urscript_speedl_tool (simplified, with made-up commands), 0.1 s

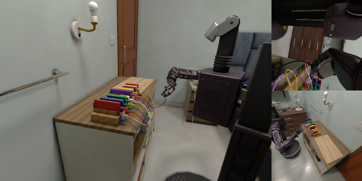R 189 334 848, -72 63 -29, 32 -6 -94, 8, tips 12 28 104, 19 48 106, 6 49 105, -9 35 47, -18 35 43. Base. Camera 1214, 1 34 94, 100 -3 0

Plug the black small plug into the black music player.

speedl(in_tool([-0.125, -0.075, 0.028, 0.09, 0.62, 0.66]), a=5)
rq_move(255)
set_thumb([0.000, 0.000, 0.000])
set_index([0.000, 0.000, 0.000])
set_middle([0.000, 0.000, 0.000])
set_ring([0.000, 0.000, 0.000])
set_little([-0.004, 0.012, -0.006])
set_base([0.000, 0.000, 0.00])
